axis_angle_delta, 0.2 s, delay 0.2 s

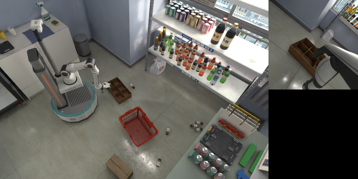R 467 -88 259, 0 1 -100, 92 38 0, 120, tips 21 -5 177, 33 137 178, 9 137 178, -14 57 94, -30 56 85. Base. Camera 158 -1621 2333, 27 52 -81, 89 -45 1

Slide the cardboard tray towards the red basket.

done
